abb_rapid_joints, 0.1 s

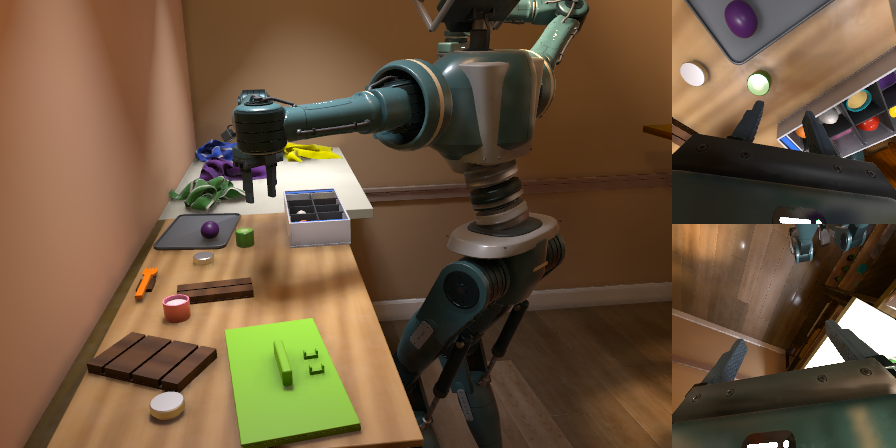R joints -1 121 29 125 -49 92 -136, 296 -293 1160, 0 0 -100, 0 100 0, 110. L joints 77 83 -76 121 -91 91 41, 356 365 964, 0 0 -100, 5 -100 0, 55. Torso joints 401. Base. Camera -723 1138 1332, 69 -65 -32, -69 -72 -2
T_ROB_R: MoveAbsJ [-0.9,120.8,29.2,124.7,-49.3,92.4,-136.0], vmax, fine, tool0;
T_ROB_R: g_MoveTo 110.0;
T_ROB_L: MoveAbsJ [76.6,82.9,-76.4,121.0,-91.1,91.2,40.8], vmax, fine, tool0;
T_ROB_L: g_MoveTo 55.2;
Set_torso [400.6];
Set_base [0.0,0.0,0.0];

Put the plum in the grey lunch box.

T_ROB_L: MoveAbsJ [76.5,80.4,-75.6,110.1,-91.9,91.7,32.3], vmax, fine, tool0;
